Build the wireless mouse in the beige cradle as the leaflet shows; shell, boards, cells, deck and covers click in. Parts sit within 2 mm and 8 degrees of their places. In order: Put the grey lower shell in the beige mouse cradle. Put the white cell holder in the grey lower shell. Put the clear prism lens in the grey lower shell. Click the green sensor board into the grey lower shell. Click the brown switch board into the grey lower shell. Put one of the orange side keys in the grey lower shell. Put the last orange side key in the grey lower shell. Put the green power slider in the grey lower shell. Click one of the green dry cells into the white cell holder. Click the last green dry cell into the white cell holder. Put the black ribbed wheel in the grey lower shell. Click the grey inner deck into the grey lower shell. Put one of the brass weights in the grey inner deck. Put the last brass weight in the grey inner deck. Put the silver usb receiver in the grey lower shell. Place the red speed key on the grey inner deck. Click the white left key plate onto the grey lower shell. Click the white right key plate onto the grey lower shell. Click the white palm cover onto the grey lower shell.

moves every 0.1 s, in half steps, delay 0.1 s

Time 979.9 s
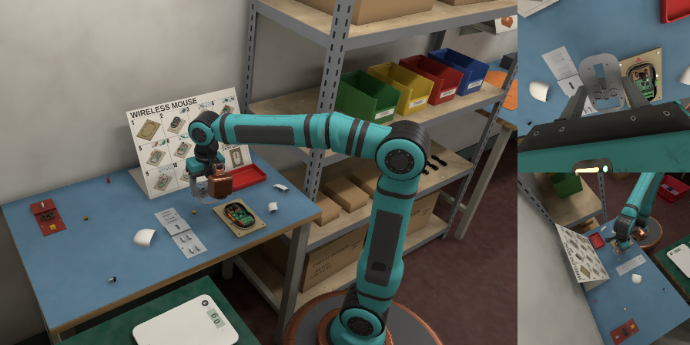C535 R478733541499600499586501550065

R644526493500486498500
R610548493500490498500
R576562495500492498500
R538556498
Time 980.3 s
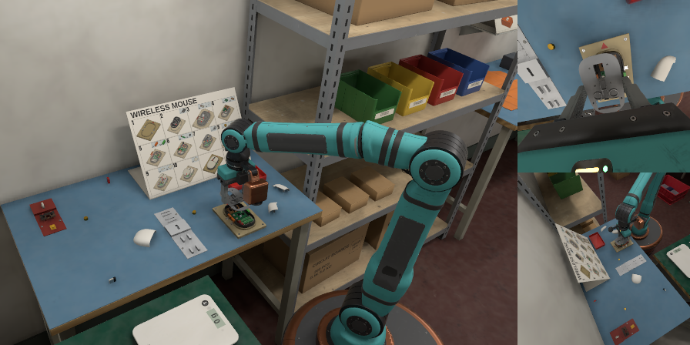C535 R501739540500600499582501557065

R518540500
R506518499
hold
hold
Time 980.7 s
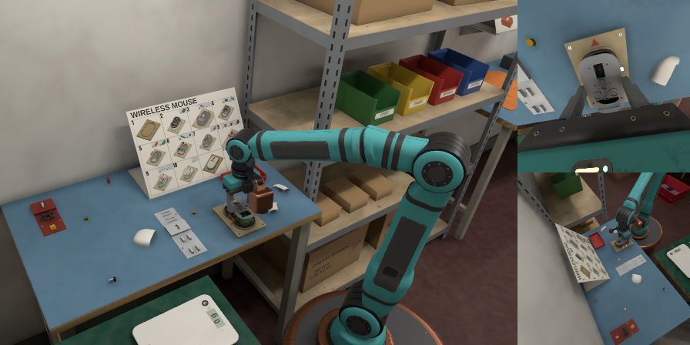C535 R503745540500600499582500558065

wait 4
R502500498
hold
hold
hold
R500506500
R500516500502500502500
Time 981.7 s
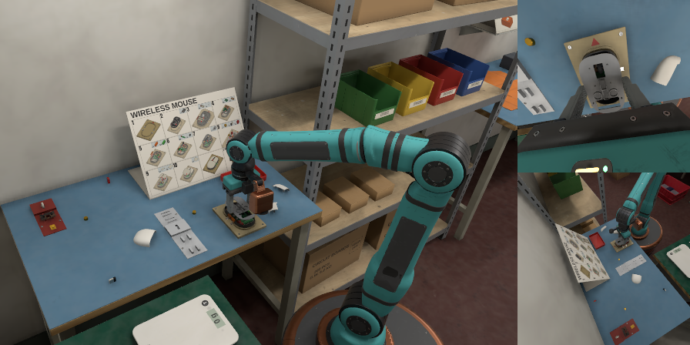C535 R503745540500600499582500558065

R500524500
R502526500
R502520500
R502514500
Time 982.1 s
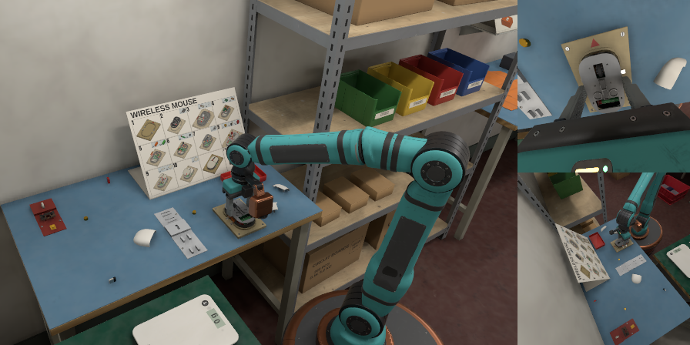C535 R503750540500600500582500558065

hold
hold
hold
hold
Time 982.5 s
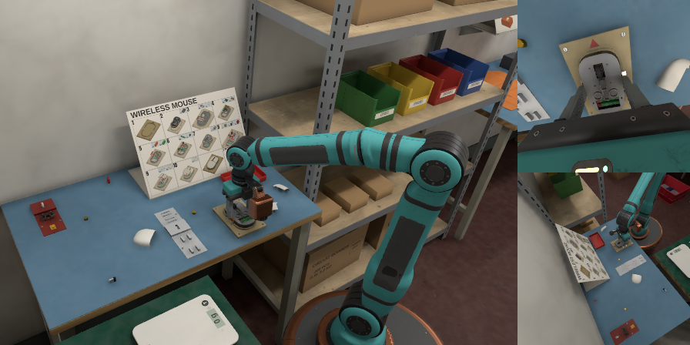C535 R503751540500600500582500558065

hold
hold
R502498498500500500510
R502498498500500500507
hold
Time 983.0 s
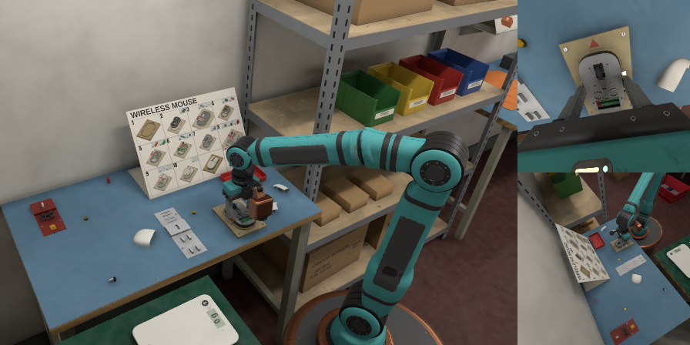C535 R503751540500600500582500558073

hold
R500494500
R500488502
R500486502
hold
